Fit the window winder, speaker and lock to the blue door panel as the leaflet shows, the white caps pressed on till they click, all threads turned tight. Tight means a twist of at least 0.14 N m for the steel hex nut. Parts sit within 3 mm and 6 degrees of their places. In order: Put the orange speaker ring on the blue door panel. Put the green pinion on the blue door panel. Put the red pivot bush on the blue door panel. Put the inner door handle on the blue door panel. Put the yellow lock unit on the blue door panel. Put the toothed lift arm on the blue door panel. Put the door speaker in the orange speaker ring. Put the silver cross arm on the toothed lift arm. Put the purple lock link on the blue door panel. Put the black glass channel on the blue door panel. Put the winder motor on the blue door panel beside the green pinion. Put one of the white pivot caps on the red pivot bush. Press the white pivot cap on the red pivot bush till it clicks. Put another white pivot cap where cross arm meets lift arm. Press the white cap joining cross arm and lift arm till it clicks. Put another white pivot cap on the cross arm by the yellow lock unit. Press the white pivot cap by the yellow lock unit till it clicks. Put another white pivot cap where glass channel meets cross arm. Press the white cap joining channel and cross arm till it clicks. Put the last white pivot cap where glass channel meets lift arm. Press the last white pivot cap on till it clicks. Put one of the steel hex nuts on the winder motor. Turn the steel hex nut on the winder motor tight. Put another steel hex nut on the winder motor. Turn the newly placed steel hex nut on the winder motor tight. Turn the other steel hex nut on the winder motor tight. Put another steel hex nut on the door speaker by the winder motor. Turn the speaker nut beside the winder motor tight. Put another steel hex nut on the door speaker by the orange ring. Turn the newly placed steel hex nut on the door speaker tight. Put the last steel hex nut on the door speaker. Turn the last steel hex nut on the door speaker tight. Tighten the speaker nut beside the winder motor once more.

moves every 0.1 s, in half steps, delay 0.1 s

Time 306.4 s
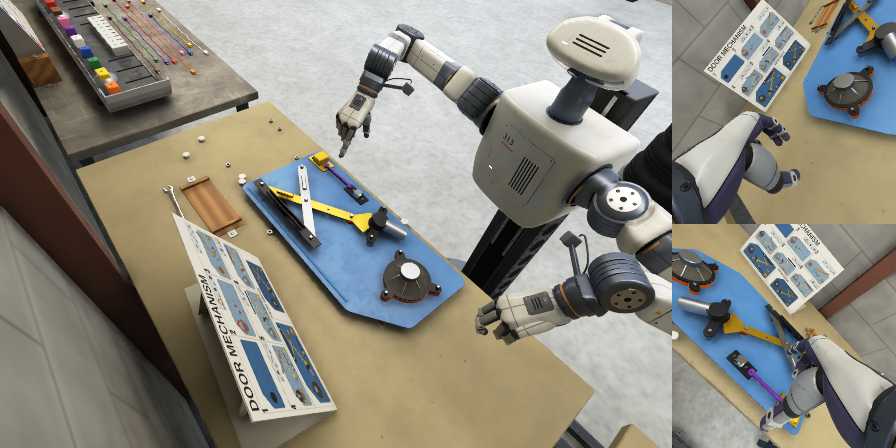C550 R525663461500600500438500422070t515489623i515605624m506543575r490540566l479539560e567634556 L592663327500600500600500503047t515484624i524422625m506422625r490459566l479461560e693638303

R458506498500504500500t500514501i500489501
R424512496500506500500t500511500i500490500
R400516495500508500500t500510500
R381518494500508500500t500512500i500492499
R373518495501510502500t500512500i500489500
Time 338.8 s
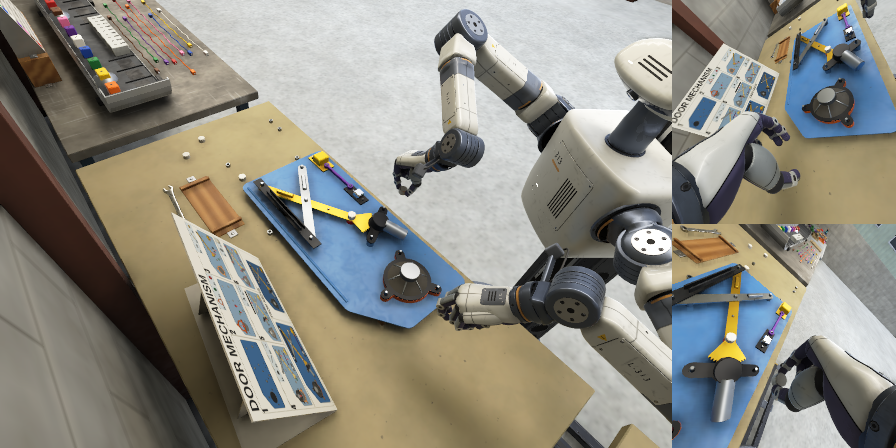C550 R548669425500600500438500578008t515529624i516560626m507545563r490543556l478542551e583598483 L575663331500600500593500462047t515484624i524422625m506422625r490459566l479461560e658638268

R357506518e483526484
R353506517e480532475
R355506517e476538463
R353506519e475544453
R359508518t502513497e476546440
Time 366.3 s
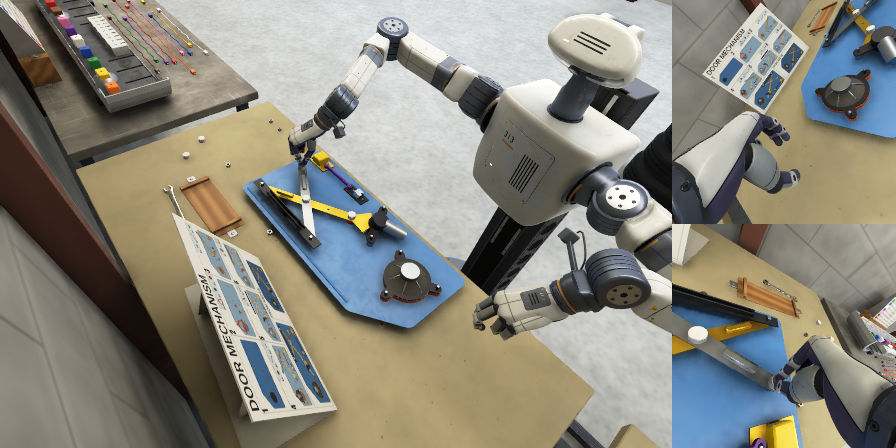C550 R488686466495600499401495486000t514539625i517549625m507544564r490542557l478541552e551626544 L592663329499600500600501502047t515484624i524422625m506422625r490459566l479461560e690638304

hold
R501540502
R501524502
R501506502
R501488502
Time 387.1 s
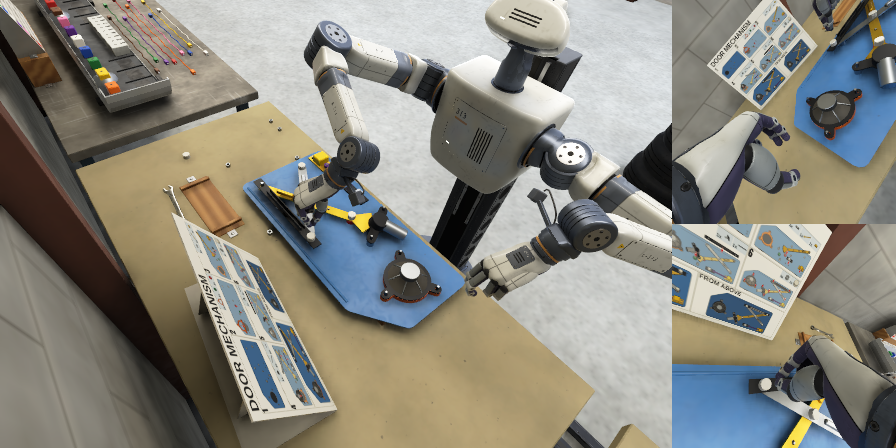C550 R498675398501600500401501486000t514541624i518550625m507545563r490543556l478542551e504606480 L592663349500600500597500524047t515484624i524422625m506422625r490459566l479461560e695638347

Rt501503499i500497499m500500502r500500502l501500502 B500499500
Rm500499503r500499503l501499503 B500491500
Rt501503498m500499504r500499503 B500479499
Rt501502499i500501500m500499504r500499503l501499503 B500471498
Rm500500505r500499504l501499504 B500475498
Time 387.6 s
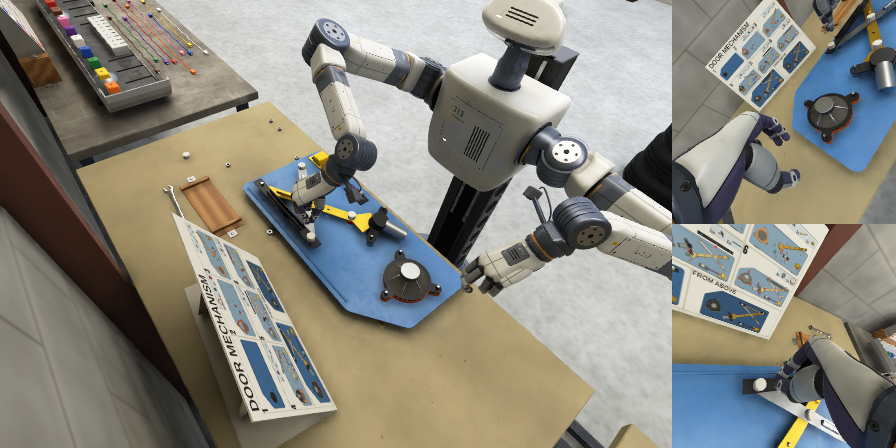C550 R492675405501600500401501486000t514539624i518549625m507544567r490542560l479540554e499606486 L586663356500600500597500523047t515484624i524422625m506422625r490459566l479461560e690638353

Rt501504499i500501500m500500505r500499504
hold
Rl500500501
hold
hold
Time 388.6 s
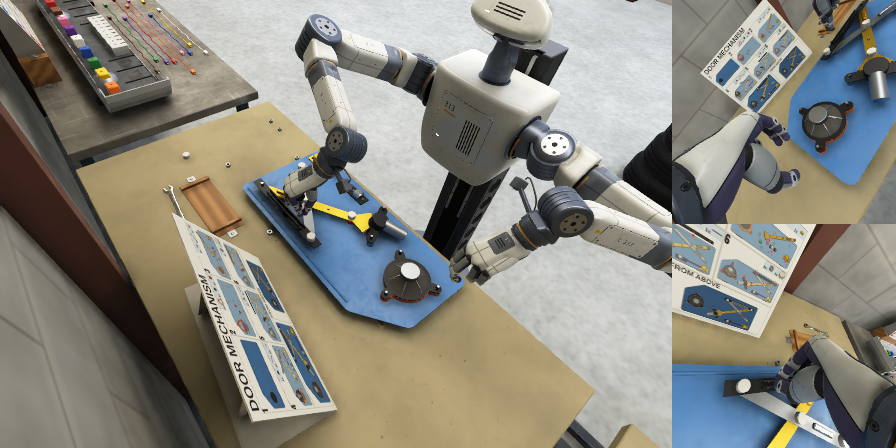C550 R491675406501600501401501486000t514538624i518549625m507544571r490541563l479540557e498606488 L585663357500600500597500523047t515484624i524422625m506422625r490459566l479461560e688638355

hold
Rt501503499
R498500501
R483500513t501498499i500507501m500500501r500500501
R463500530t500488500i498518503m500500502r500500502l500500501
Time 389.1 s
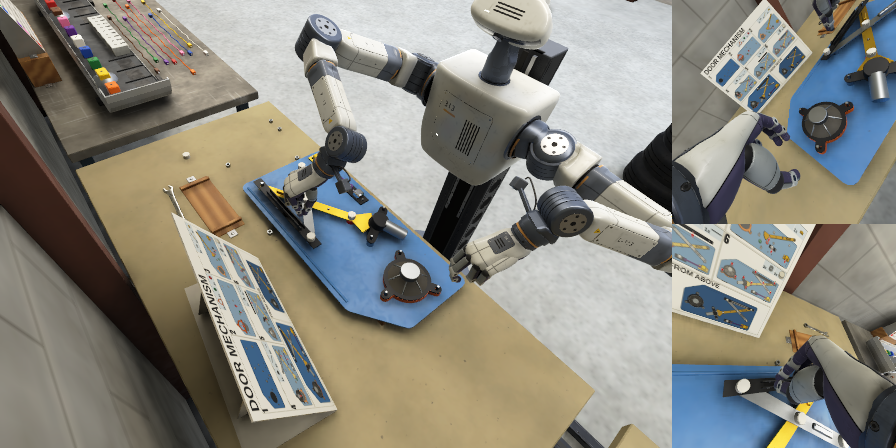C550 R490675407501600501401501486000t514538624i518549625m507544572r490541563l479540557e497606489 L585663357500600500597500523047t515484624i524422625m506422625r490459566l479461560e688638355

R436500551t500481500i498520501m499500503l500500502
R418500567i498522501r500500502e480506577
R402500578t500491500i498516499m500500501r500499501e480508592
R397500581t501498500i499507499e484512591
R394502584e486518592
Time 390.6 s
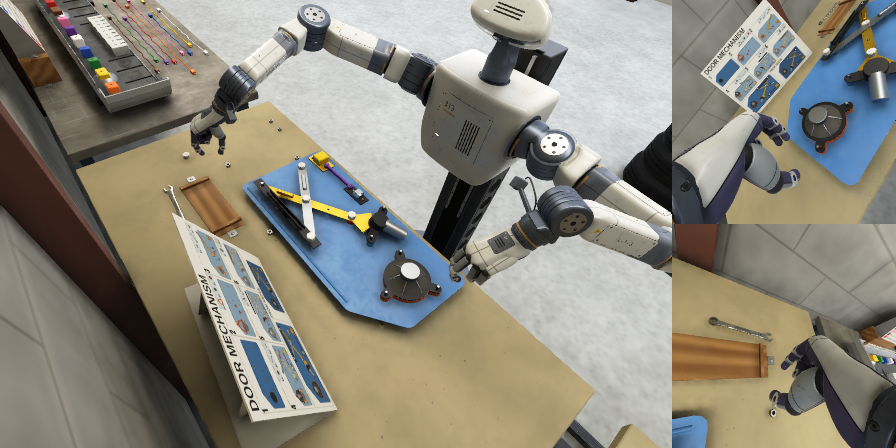C550 R415675467501600500401501486022t515521624i515573625m506544574r490540566l478540559e492618535 L585663357500600500597500523047t515484624i524422625m506422625r490459566l479461560e688638355

R396500584
R402502578501498502500
R414508568e489522472
R436518551e491518471
R459526531
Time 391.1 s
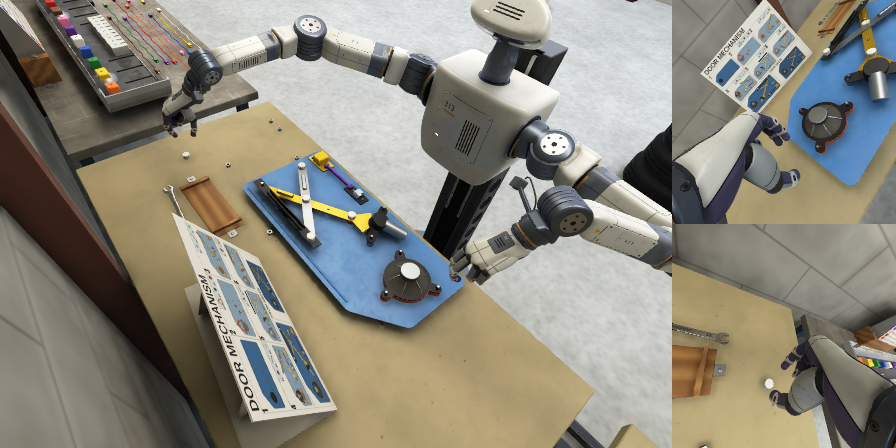C550 R394678483501600500401500485022t515521624i515573625m506544574r490540566l478540559e490624530 L585663357500600500597500523047t515484624i524422625m506422625r490459566l479461560e688638355

R478536517
R488542510
R495550504
R498552501
R499550498
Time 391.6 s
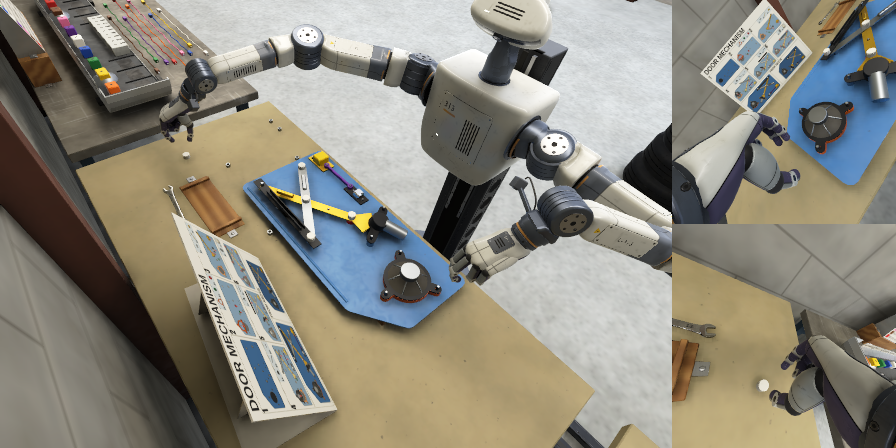C550 R392689485500600500401500485022t515521624i515573625m506544574r490540566l478540559e488630528 L585663357500600500597500523047t515484624i524422625m506422625r490459566l479461560e688638355

R499542498
R502528499
hold
hold
hold
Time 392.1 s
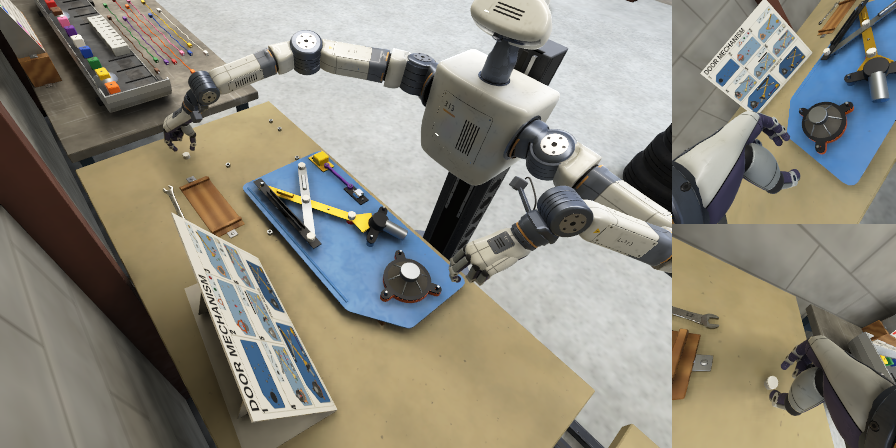C550 R392694485500600500401500485022t515521624i515573625m506544574r490540566l478540559e488633528 L585663357500600500597500523047t515484624i524422625m506422625r490459566l479461560e688638355

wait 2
R500510500
R499520498
R501526498
R499524498
R500522500
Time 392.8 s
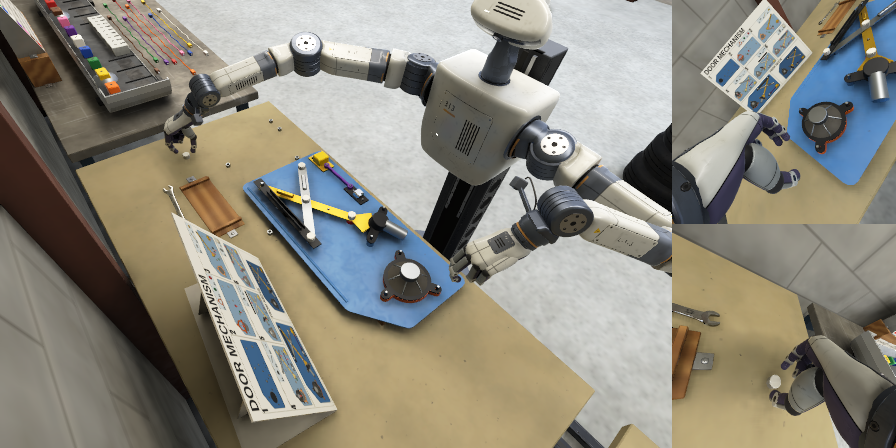C550 R392697485500600500401500485022t515521624i515573625m506544574r490540566l478540559e488635527 L585663357500600500597500523047t515484624i524422625m506422625r490459566l479461560e688638355

R500518500
R500512500
hold
hold
hold
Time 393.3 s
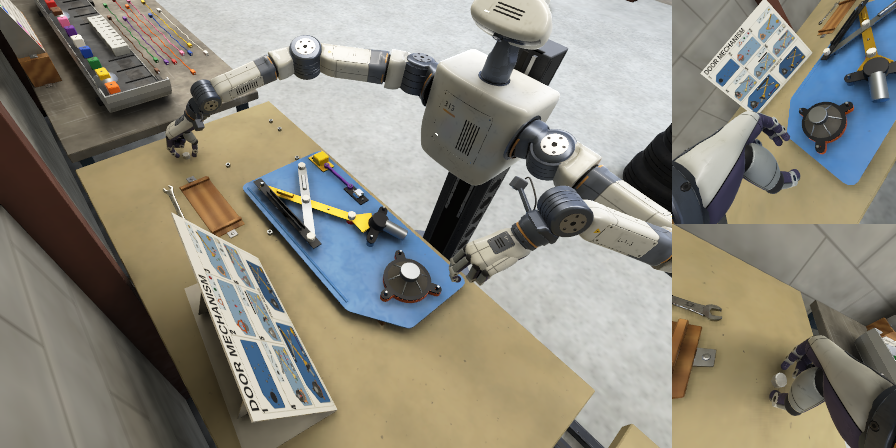C550 R392700485500600500401500485022t515521624i515572625m506544574r490540566l478540559e488636527 L585663357500600500597500523047t515484624i524422625m506422625r490459566l479461560e688638355

Rt500505500i499496500
hold
Rt500505500i500496500
Rt500504500i500495500
Rt500504500i500495500
Rt500504500i500495500
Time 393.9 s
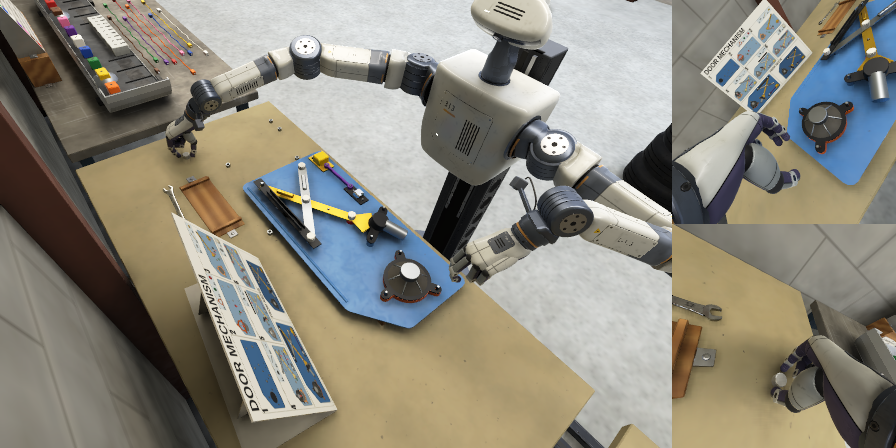C550 R392700485500600500401500485012t515528624i515566625m507544574r490540566l478540559e488636527 L585663357500600500597500523047t515484624i524422625m506422625r490459566l479461560e688638355

Rt500504500i501495500
Rt500504500i501495500
Rt500504500i501494500
Rt500503499i500496499
R500502500499500498500t501508497i501492497m500500498r500501498l501500498
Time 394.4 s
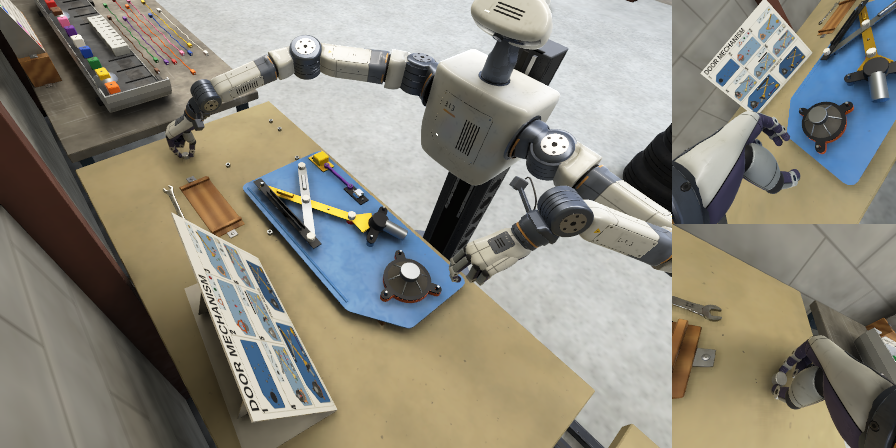C550 R392700485500600500401500485008t515530625i515563626m507544574r490540566l478540559e488636527 L585663357500600500597500523047t515484624i524422625m506422625r490459566l479461560e688638355

Rt502512496i502488496m500500497r500500497
Rt501512496i502488496l501500497
Rm500500497r500500497
Rt501512497m500500497r500500497l500500498
Rm500500497l500500498
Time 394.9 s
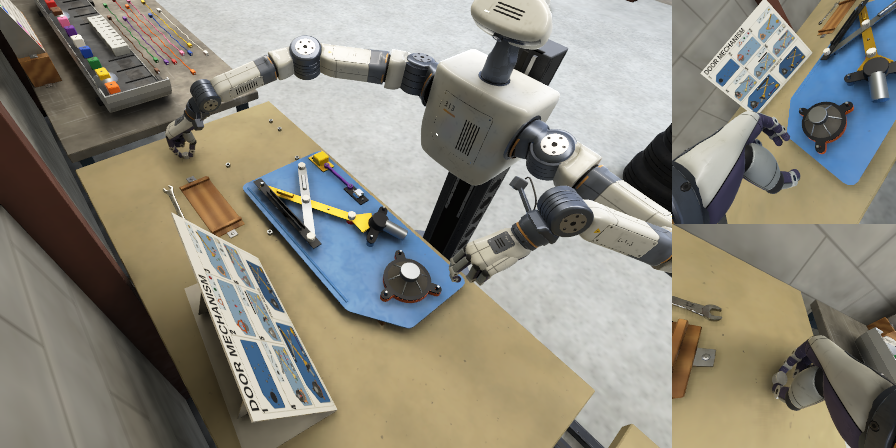C550 R392700485500600500401500485006t515532624i516562625m507544570r490540561l479540556e488636527 L585663357500600500597500523047t515484624i524422625m506422625r490459566l479461560e688638355

Rm500500497r500500497l500500498
hold
Rm500500497r500501497l500501498
hold
Rm500500497r500501498l500501498
R500500500
R500488500
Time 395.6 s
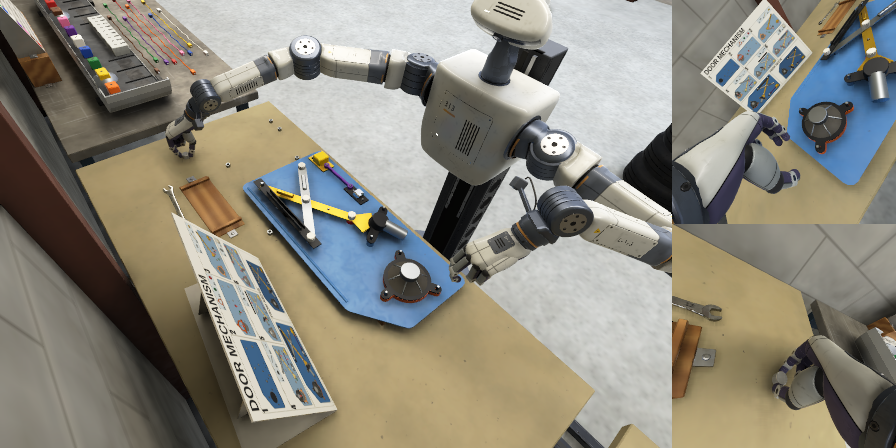C550 R392700485500600500401500485006t515532624i516562625m507544564r490541557l478541552e488636527 L585663357500600500597500523047t515484624i524422625m506422625r490459566l479461560e688638355

R500474500m500501498r500501499l500501499
R500456500e504472505
R500442500
R500420500r499502499
R500406500
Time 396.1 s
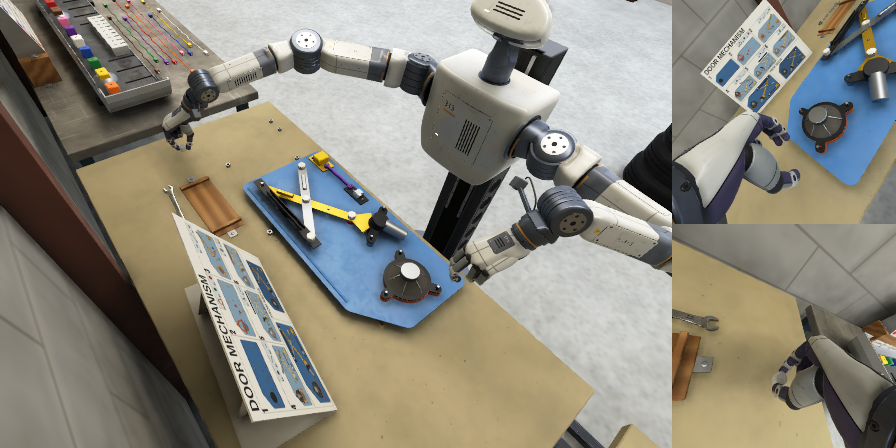C550 R392689485500600500401500485007t515532624i516562625m507545562r490542556l478542551e488630528 L585663357500600500597500523047t515484624i524422625m506422625r490459566l479461560e688638355

R500400500
R500410500
R500432500
R499452498
R500476500
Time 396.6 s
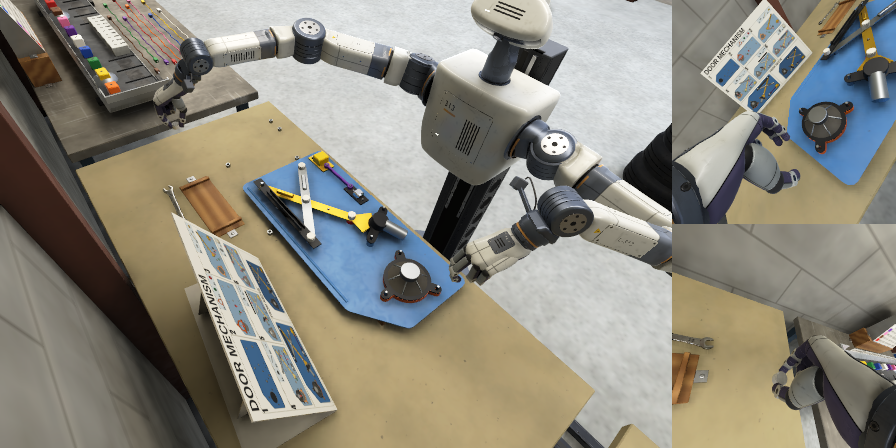C550 R392668485500600500401500485007t515532624i516562625m507545562r490543556l478542551e489623527 L585663357500600500597500523047t515484624i524422625m506422625r490459566l479461560e688638355

hold
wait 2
B500501501
B500503503
B500504503
hold
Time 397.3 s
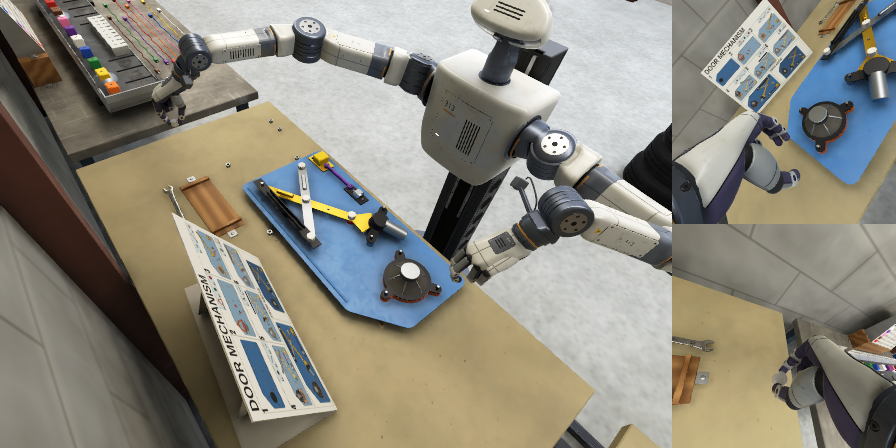C550 R393668483501600500401501485007t515532624i516562625m507545562r490543556l478542551e490623526 L586663356500600500597500524047t515484624i524422625m506422625r490459566l479461560e689638354

hold
hold
R516502491
R541502477
R571502460
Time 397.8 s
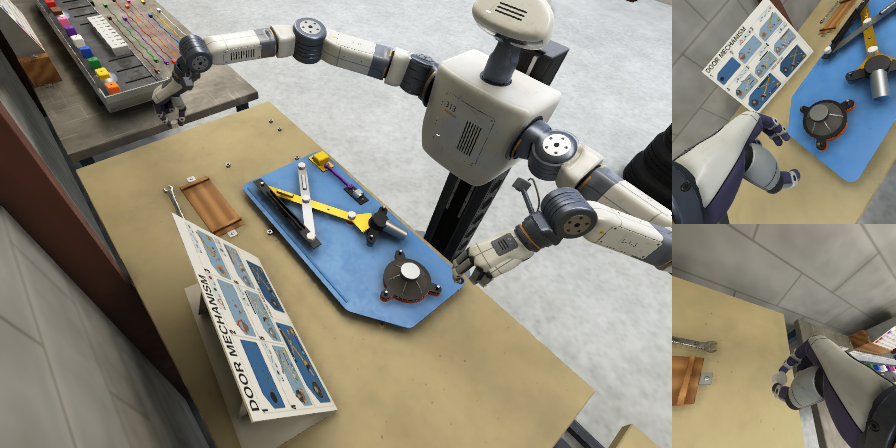C550 R396668481501600500401501485007t515532624i516562625m507545562r490543556l478542551e490622529 L586663356500600500597500524047t515484624i524422625m506422625r490459566l479461560e689638354

R589502450
R605504441e516482545
R613506439t503512496e515482537
R618506435e511482524
R618506433
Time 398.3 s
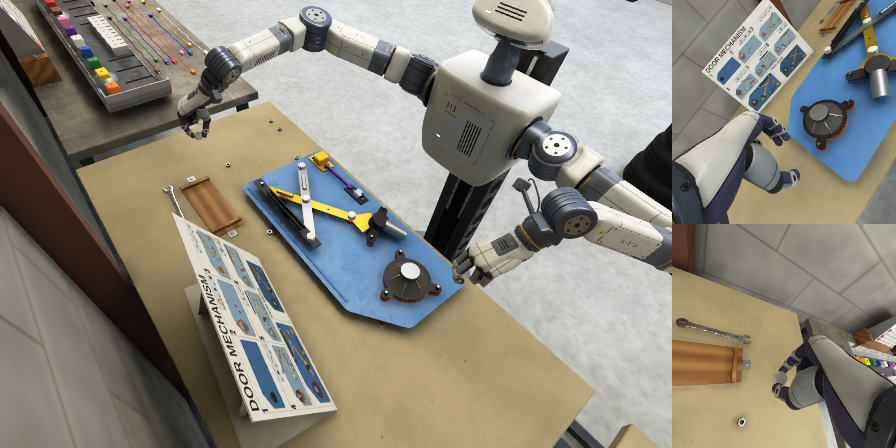C550 R418669469500600500401500485007t516532624i516562625m507545562r490543556l478542551e494618539 L586663356500600500597500524047t515484624i524422625m506422625r490459566l479461560e689638354

R618506433
R616506434t500511497
R616506434e497484478
R611506437499502498500e496478468
R591510449e496482468
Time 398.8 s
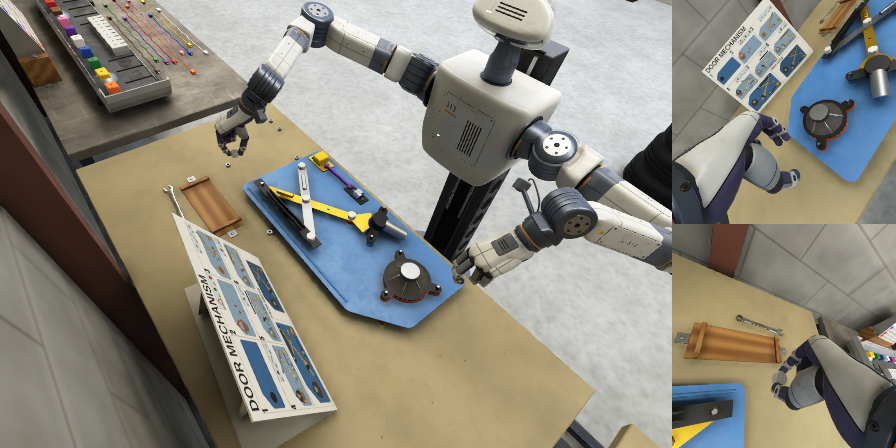C550 R447671452500600500401500485007t516532624i516562625m507545562r490543556l478542551e494615536 L586663356500600500597500524047t515484624i524422625m506422625r490459566l479461560e689638354

R566516463
R539524478
R521530487
R509538495
R504542499
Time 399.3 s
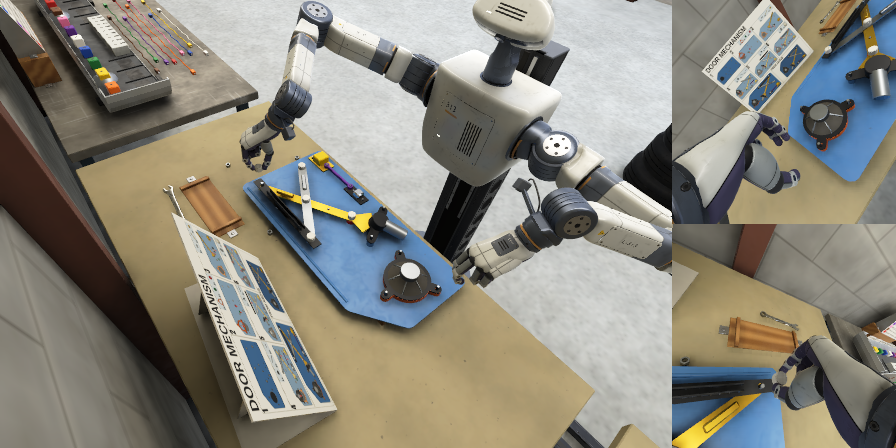C550 R460677445501600499401500486007t516532624i516562625m507545562r490543556l478542551e493615532 L586663356500600500597500524047t515484624i524422625m506422625r490459566l479461560e689638354

R500542500
R500538500
R500522500
R500508500
hold
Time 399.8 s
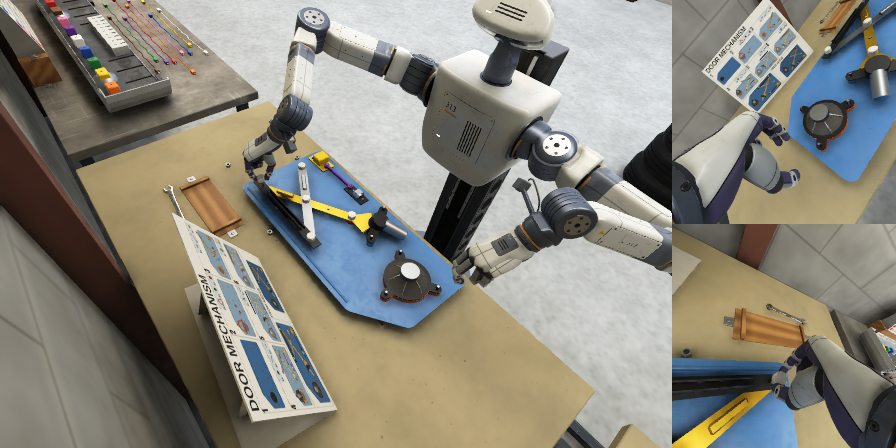C550 R460684445501600499401501486007t516532624i516562625m507545562r490543556l478542551e492618531 L586663356500600500597500524047t515484624i524422625m506422625r490459566l479461560e689638354

hold
R500500500
hold
R501504498502500501500
R503506497
R503506497
hold
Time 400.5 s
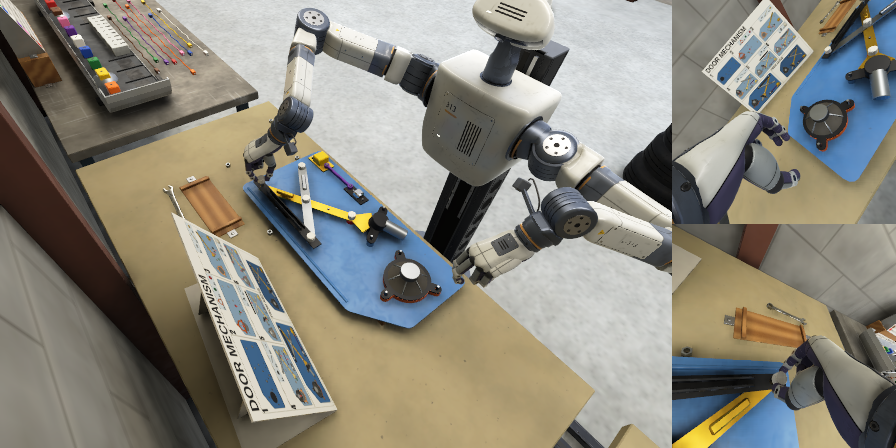C550 R460685445500600501401500486007t516532624i516562625m507545562r490543556l478542551e491618530 L586663356500600500597500524047t515484624i524422625m506422625r490459566l479461560e689638354

hold
hold
R500504500
R500510500500498500500e500498500
R500516500e499498498
R500516500
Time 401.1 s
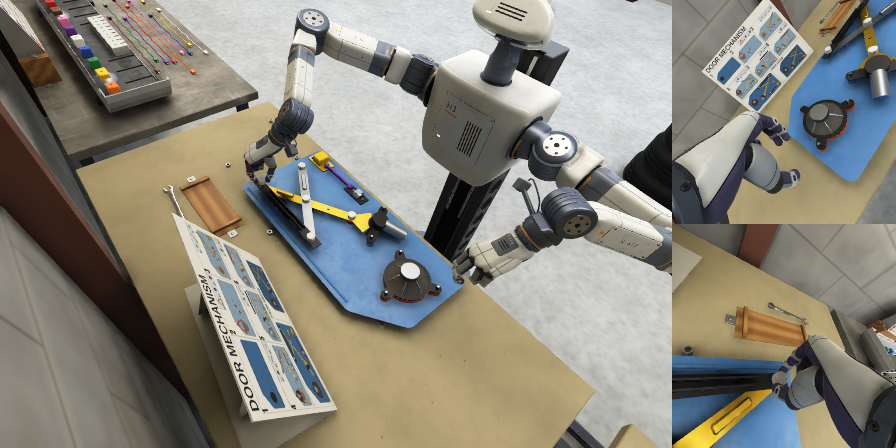C550 R460687445500600500401500485007t516532624i516562625m507545562r490543556l478542551e491618530 L586663356500600500597500524047t515484624i524422625m506422625r490459566l479461560e689638354

R500512500
hold
hold
hold
hold
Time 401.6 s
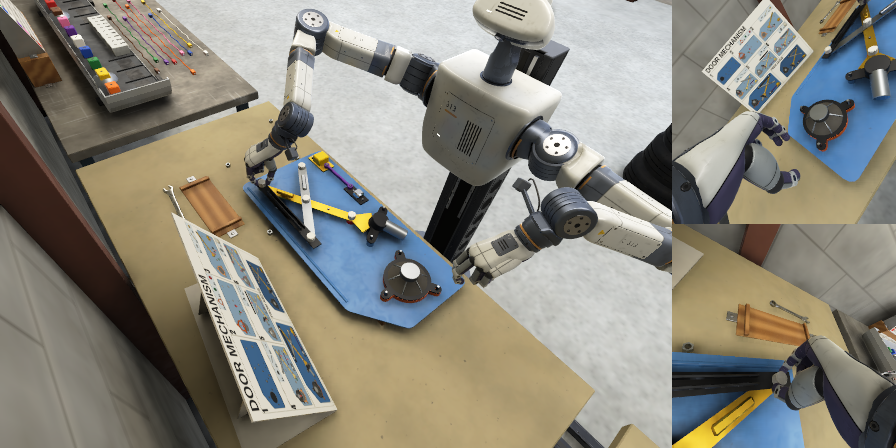C550 R460688445500600501401500485007t516532624i516562625m507545562r490543556l478542551e491618529 L586663356500600500597500524047t515484624i524422625m506422625r490459566l479461560e689638354

hold
R502500499
hold
hold
Rt501509498i501491498
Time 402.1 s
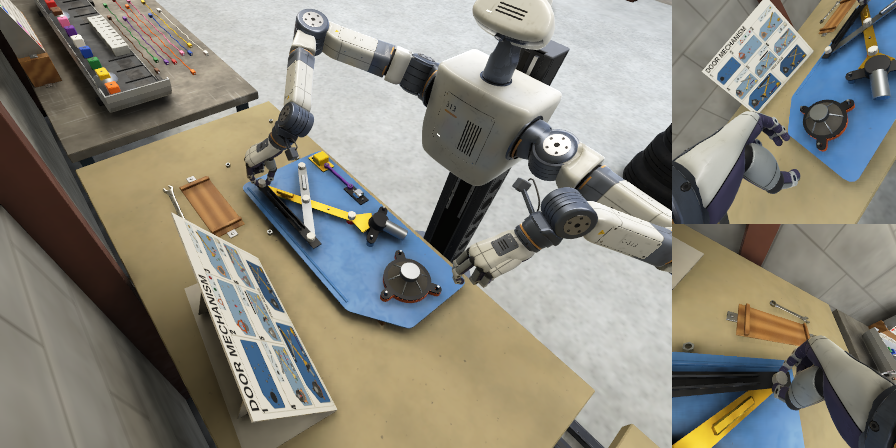C550 R460688445500600501401500485007t515532624i516562625m507545562r490543556l478542551e491618529 L586663356500600500597500524047t515484624i524422625m506422625r490459566l479461560e689638354

Rt500503499i500497499
Rt500499500i500501500
Rt500497500i500503500
R500500500t500495500i500504500
hold
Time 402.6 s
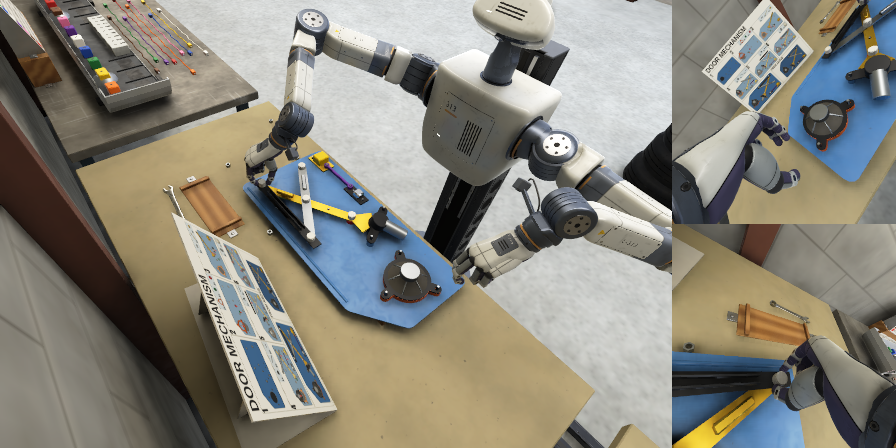C550 R460688445500600501401500485011t515529624i515566625m507545562r490543556l478542551e491618529 L586663356500600500597500524047t515484624i524422625m506422625r490459566l479461560e689638354

Rm500499503r500499502l500499501
Rt500498500i500502500m500499506r501496504l501498505
Rr500499505l500499503
Rm499500506r500499503l501499505
R500498500m499500502r500501505l501499504
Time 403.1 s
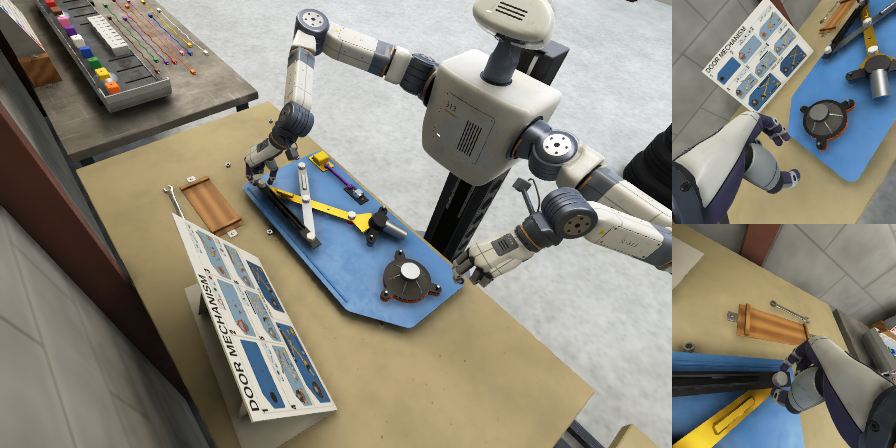C550 R460688445500600501401500485016t515526624i515569625m507544569r490541560l478540555e491618529 L586663356500600500597500524047t515484624i524422625m506422625r490459566l479461560e689638354

R500492500m500500502
R500484500m500500502l501499503
R500478500r500500502l500500502
R500480500m500500502l500500501
R500488500m500500502r500499501
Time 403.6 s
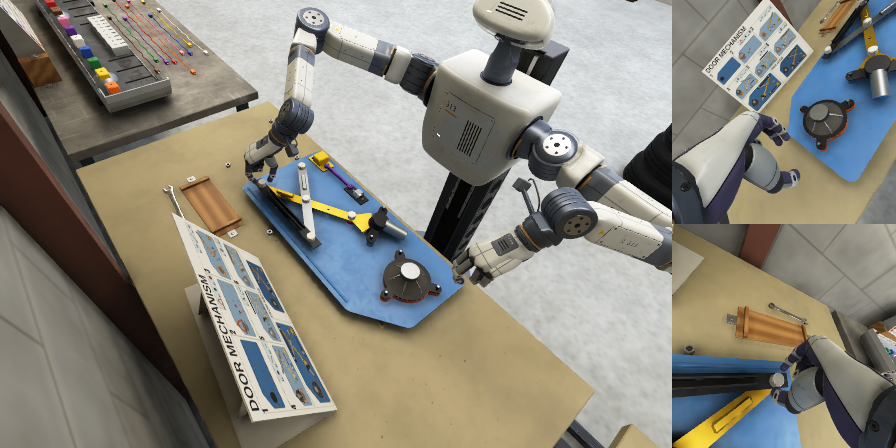C550 R461684445500600500401500485016t515525624i515569625m506544572r490541565l479539560e491617530 L586663356500600500597500524047t515484624i524422625m506422625r490459566l479461560e689638354

Rm500500502r500499501
Rm500500502
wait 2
Rt500504500i500495500
hold
Ri500495500
Rt500503500i500495500
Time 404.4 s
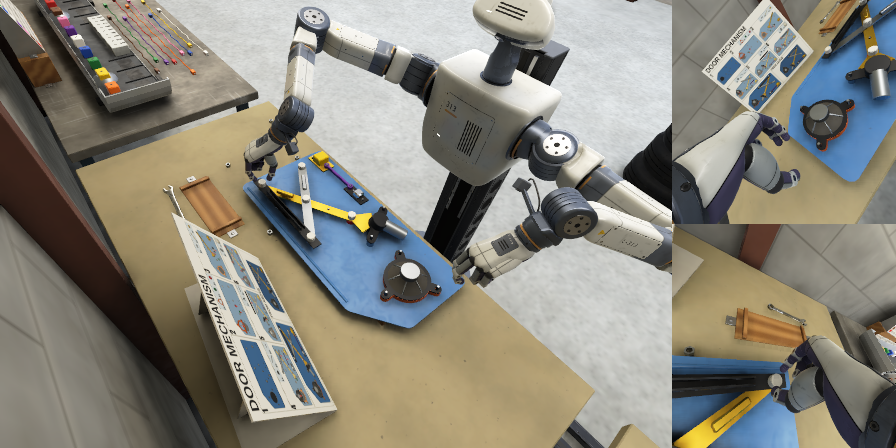C550 R460684445500600501401500485010t515529624i515565626m506543574r490540566l479539560e492617530 L586663356500600500597500524047t515484624i524422625m506422625r490459566l479461560e689638354

R500498500t500503500i500495500
Ri501494500
Rt500503500i501494500
Rt500503500i501494500
Rt500503500i501494500
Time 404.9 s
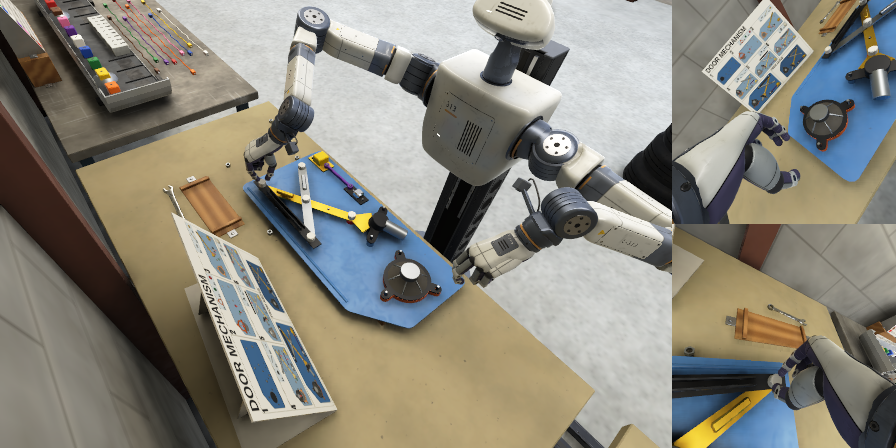C550 R461684445500600501401500485003t515532624i516557626m506544574r490540566l479539560e492617530 L586663356500600500597500524047t515484624i524422625m506422625r490459566l479461560e689638354

Rt500503500i501494499
Rt499504500i500496499
Rt500504500
Rt500504500
Rt500504500
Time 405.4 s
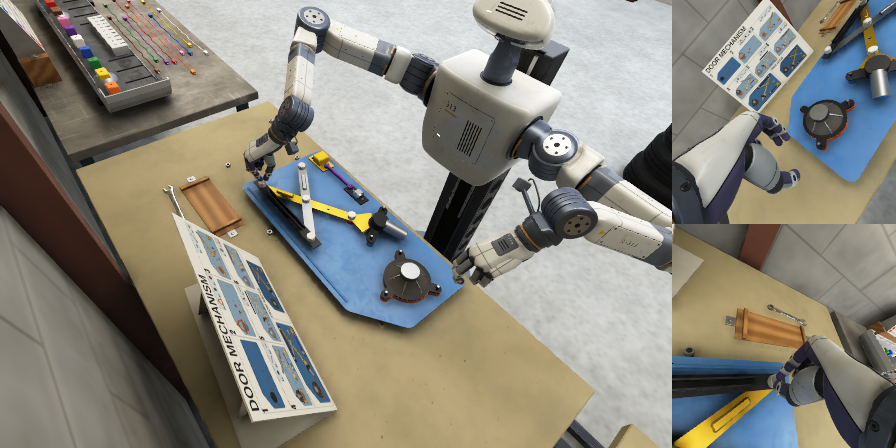C550 R460684445500600501401500485000t515537624i517551625m506544574r490540566l479539560e492617530 L586663356500600500597500524047t515484624i524422625m506422625r490459566l479461560e689638354

Rt500504500
Rt500505500i500499500
Rt500504499i500497499
Rt501504498i501494498m500500498r500500498l500500498
Rt501504498i501494498m500500497r500500497
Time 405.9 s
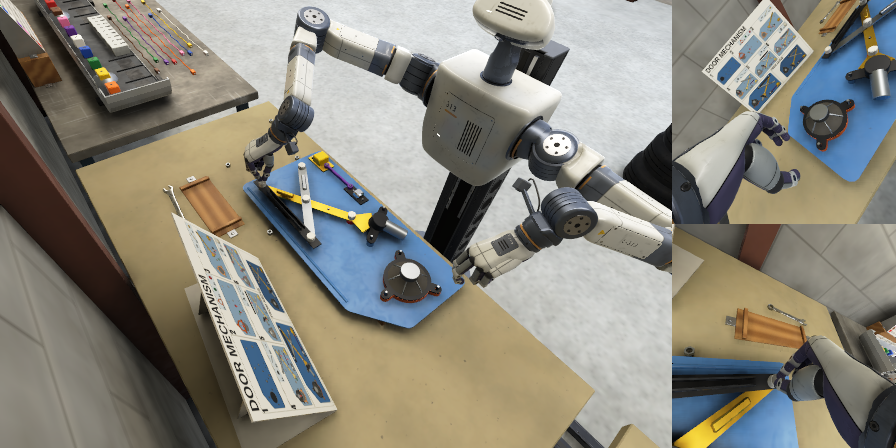C550 R460684445500600501401500485000t515540625i516552626m506544574r490540566l479539560e492617530 L586663356500600500597500524047t515484624i524422625m506422625r490459566l479461560e689638354

Rm500500497l501500497
Rm500500497r500500497
R500502500m500500497r500501498l500501498
R500508500
R500516500r500501499l500501499
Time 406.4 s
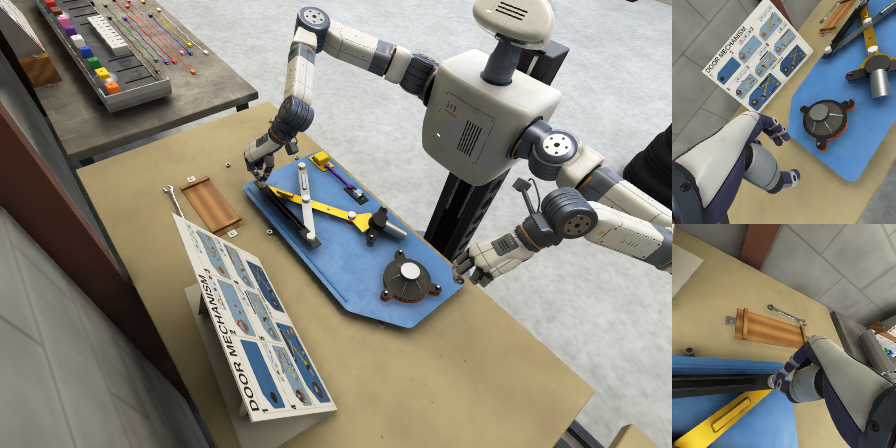C550 R460684445500600500401500485000t515540624i517551625m506544569r490541561l478540556e492617530 L586663356500600500597500524047t515484624i524422625m506422625r490459566l479461560e689638354

R500522500
R500526500t501507498i501494498
R499534502t501508498i501493498
R501540502t501509497i501492497m500500499r499500499l500500499
R501548502t501511497i501492497m500501498r499501498l500500498
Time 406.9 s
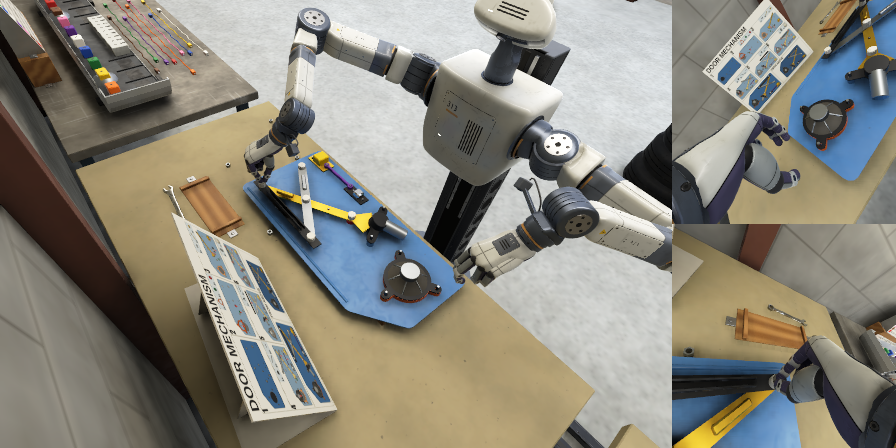C550 R460685444498600499401498485000t515539625i517549625m506544568r490541561l479540555e491618530 L587663357499600500597501524047t515484624i524422625m506422625r490459566l479461560e689638354

R501554502503500497500t501513496i501491497m500500497r500501497
R501556502t502514495i502490496m500500497l500501498
Rm500500497r500501497l500501498
Rt502513496
Rm500501498
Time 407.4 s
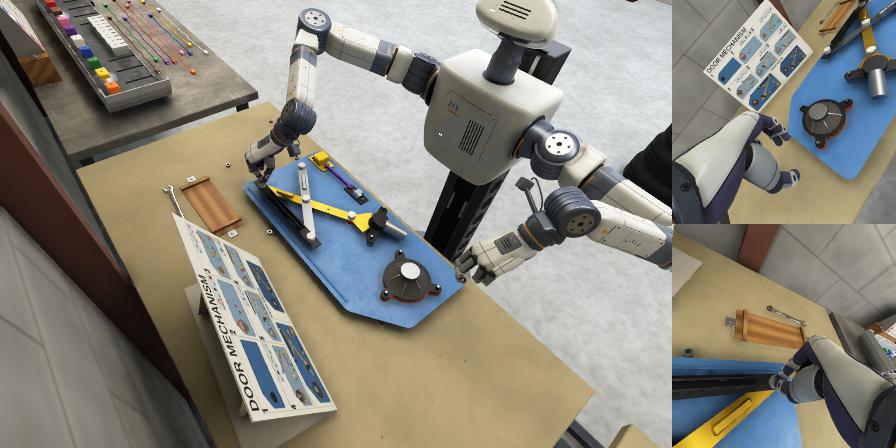C550 R460685444497600498401497485000t514539624i517548624m506544564r490543557l478541552e491619530 L588663357499600500597501524047t515484624i524422625m506422625r490459566l479461560e689638354

hold
R501544502
R501524502e501496496
R499500502e504486499
R501472502
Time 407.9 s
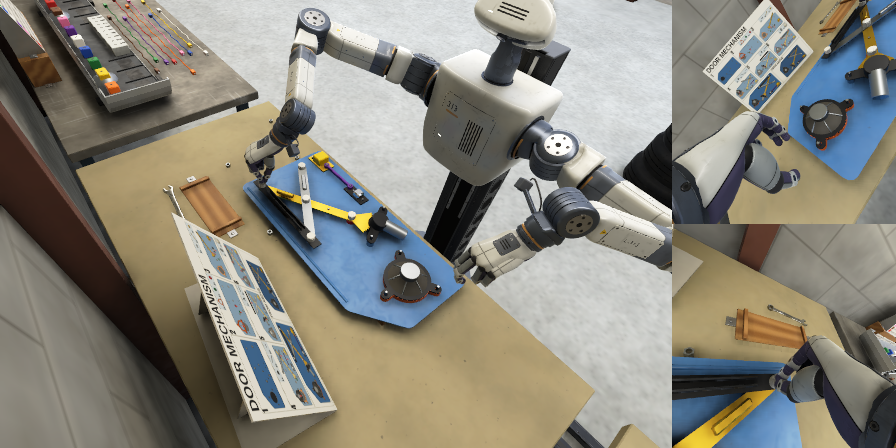C550 R460685445500600500401500485000t514539625i518548624m506545563r490543557l478541552e492618530 L586664356500600500597500524047t515484624i524422625m506422625r490459566l479461560e689638354

R502450501t501506499i499500500m500499502r500500501l501500501
R502440501i499501501m500499505r500499504l501499503
R502454499t501506499i499502501m500499507r500498506l501498505
Rt502511497i501494498m500500507r500498506l500498505
R498496499t502515495i502487495m500500501r499500500l500500501
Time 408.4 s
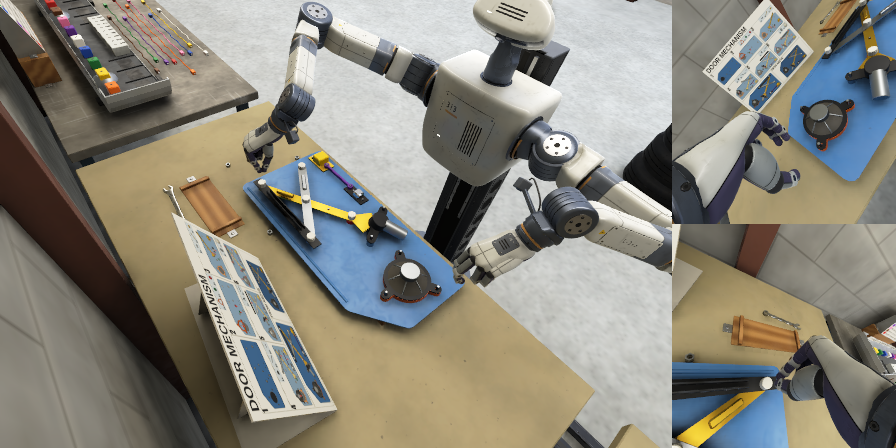C550 R461675444499600500401500485000t514541625i517552626m506544571r490540563l479539557e493614531 L586663356500600500597500524047t515484624i524422625m506422625r490459566l479461560e689638354

Rt502513496i502488496m500500497r500500497l500501498
Rt502512496i502489496m500500497r500500497
Rt502505499i501496499m500500497r500501497l501501498
Rt502504498i501497499m500500499r500501499
Rm500500501r500500501l500500501
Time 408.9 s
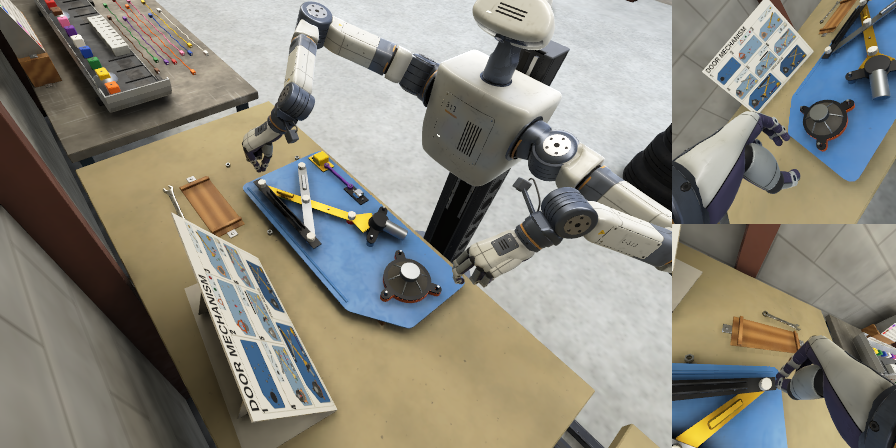C550 R460675445499600500401500485000t514541625i517551626m506544566r490542559l479541554e493614531 L586663356500600500597500524047t515484624i524422625m506422625r490459566l479461560e689638354

Rm500500503r500499503l500499502
Rt501503499i500499500m500500504r500499503l500499503
Rm500500504r500500503
Rt501504499l501499502
Rt501506498i501497499m500500501r500500501l501500501
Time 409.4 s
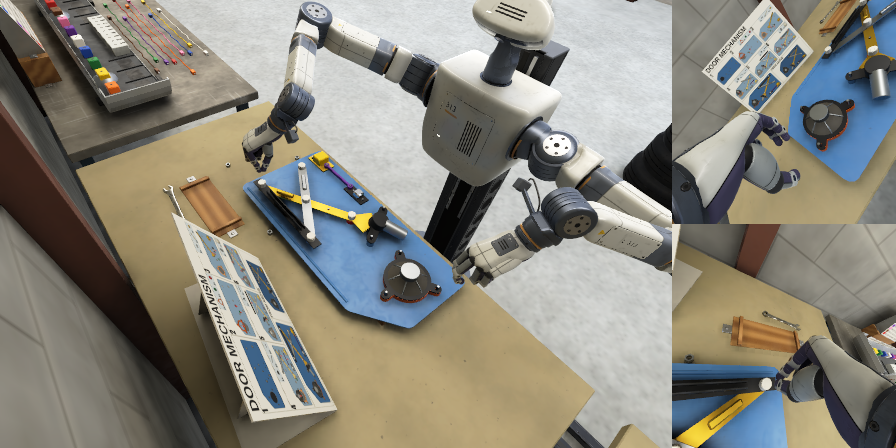C550 R460675445500600500401500485000t514540625i517551626m506544572r490541563l479539557e493614531 L586663356500600500597500524047t515484624i524422625m506422625r490459566l479461560e689638354

R501500498500498500500m500500499l501500500
R502500493500488500500t501500499i500503500m499500500
R504500484500474500500t501490500i499514502m500500502r500500502l500500501
R505500475500456500500t501485499i499514500m500500503l500500502e502504512
R509500466499444498500t500487500i497519501r500500502e502504512
R509500462499434498500t500492500i498514499e500510513
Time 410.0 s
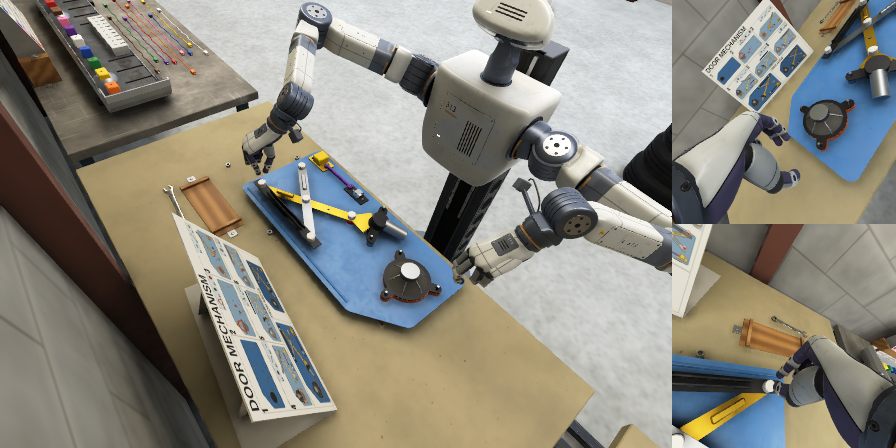C550 R462675440500600501409500460011t515527624i517562627m506544574r490541565l479539559e493615533 L586663356500600500597500524047t515484624i524422625m506422625r490459566l479461560e689638354

R509500460498430501500i499506499e498512507
R509500460498430501500
R511502459498430501500t501500500i499499499
R510500457499430498500t500501500i499500500
R508500458500430500500
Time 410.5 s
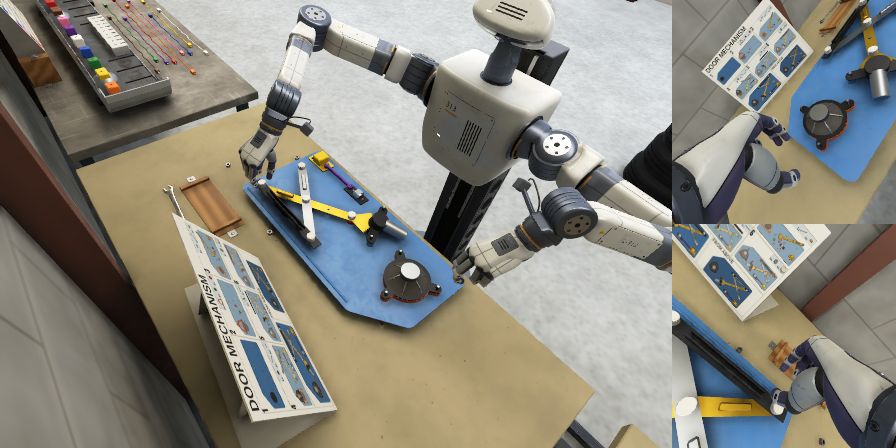C550 R464675431500600500442500418017t515524624i515569625m506544574r490541566l479540559e492618532 L586663356500600500597500524047t515484624i524422625m506422625r490459566l479461560e689638354

R508500458498428501500
R511502459498428501500
R511500459500428500500
R511500459500428500500e489526436
R510500457500428500500e493522427
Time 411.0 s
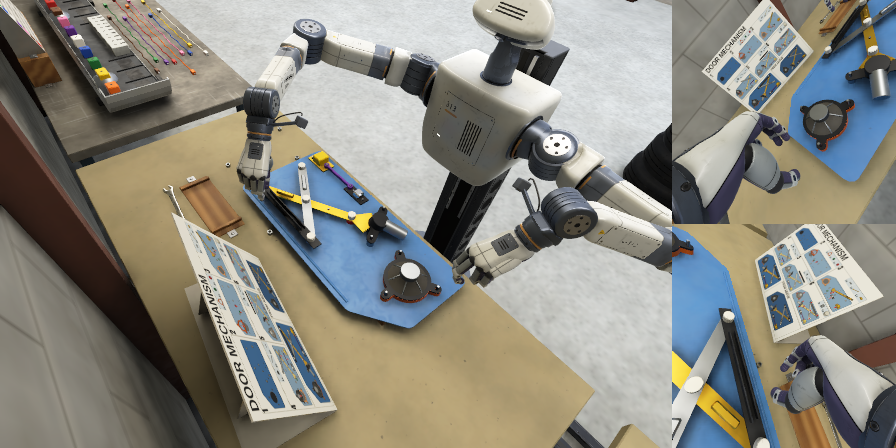C550 R466675420500600500504500400016t515525624i515569626m506544574r490541566l479540559e489625521 L586663356500600500597500524047t515484624i524422625m506422625r490459566l479461560e689638354

R510500457498428501500
R511502459498432501500
R510508465500438500500
R507516475500454500500
R504526484500470500500
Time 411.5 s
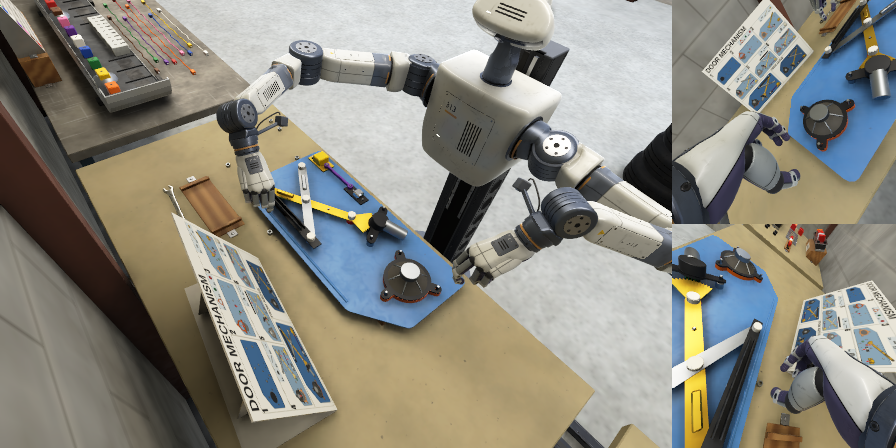C550 R469676411500600500555500416016t515525624i515569626m506544574r490541566l479540559e489631501 L586663356500600500597500524047t515484624i524422625m506422625r490459566l479461560e689638354

R502538491500484500500
R501544496501492502500
R501552498501496502500e500518494
R500554500e499518498
R500554500e501522498
